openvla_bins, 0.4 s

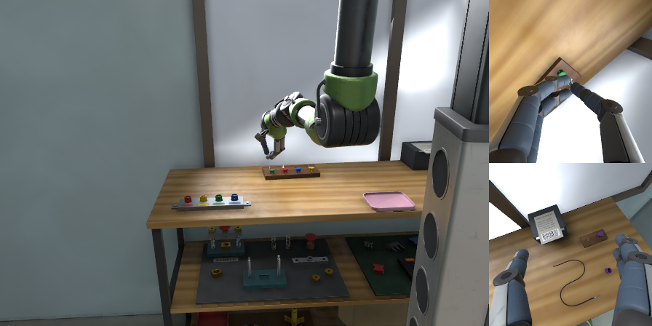R 685 -125 1140, 21 43 88, 96 6 -26, 126, tips 0 -75 146, 12 74 147, -12 74 147. L 81 -36 1244, -8 69 72, -69 -56 45, 0, tips 0 8 146, 12 -9 147, -12 -6 146. Base. Camera 494, -3 -94 -34

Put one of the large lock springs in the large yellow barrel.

128 128 128 128 128 128 255 128 128 128 128 128 128 128 128 128 72 145 85 122 109 129 0 128 128 128 128 128 128 128 128 128 128 128 128
